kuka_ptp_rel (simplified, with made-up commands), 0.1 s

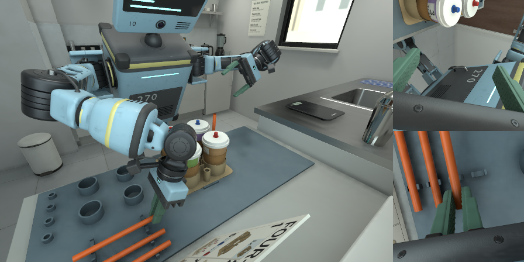R joints 125 25 -111 77 -94 91 -35, 591 -238 48, -2 -39 -92, -100 5 0, 10. L joints 120 75 -75 119 -34 71 -157, 381 206 276, -16 -83 -54, -23 -50 84, 97. Torso joints 375. Base. Camera 883 -322 446, -71 51 -48, 58 82 1

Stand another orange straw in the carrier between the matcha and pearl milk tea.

R: PTP_REL {A1 0.78, A2 1.53, A3 2.32, A4 0.79, A5 1.91, A6 -0.80, A7 -0.86}
R: GRIP(0.5)
L: GRIP(96.6)
